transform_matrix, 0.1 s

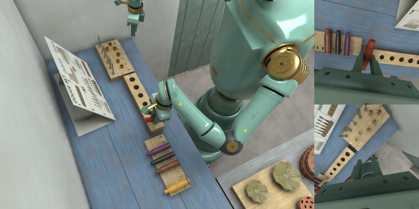R 498 -263 1016, 6 -1 -100, -34 -94 -1, 26. L 482 188 927, 20 -1 -98, 17 -98 4, 21. Base. Camera 621 643 1814, -16 -50 -85, -98 21 6
right matrix: 0.939 -0.339 0.062 0.498 -0.339 -0.941 -0.015 -0.263 0.063 -0.007 -0.998 1.016; gripper: 0.026
left matrix: 0.965 0.171 0.199 0.482 0.176 -0.984 -0.005 0.188 0.195 0.040 -0.980 0.927; gripper: 0.021
base: 0.000 0.000 0.000

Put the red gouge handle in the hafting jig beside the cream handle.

right matrix: 0.939 -0.339 0.063 0.498 -0.339 -0.941 -0.015 -0.263 0.064 -0.007 -0.998 1.016
left matrix: 0.924 0.148 0.353 0.481 0.154 -0.988 0.012 0.174 0.350 0.043 -0.936 0.949; gripper: 0.000
